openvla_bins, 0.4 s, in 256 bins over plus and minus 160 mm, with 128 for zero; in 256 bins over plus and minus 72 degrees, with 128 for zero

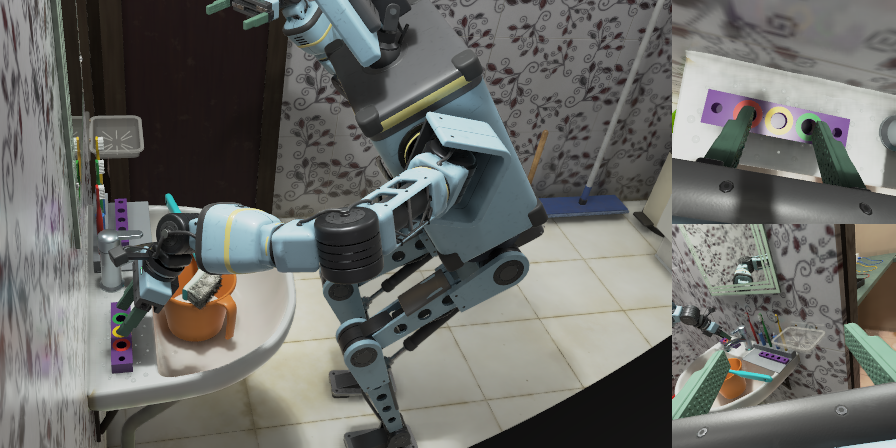R -256 -496 1800, -60 47 -65, -80 -42 43, 110. L -376 165 1341, -59 71 38, -24 -60 77, 57. Base. Camera 1027, 12 -80 -59

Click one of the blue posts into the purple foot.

128 128 128 128 128 128 255 139 60 128 127 125 131 131 128 128 128
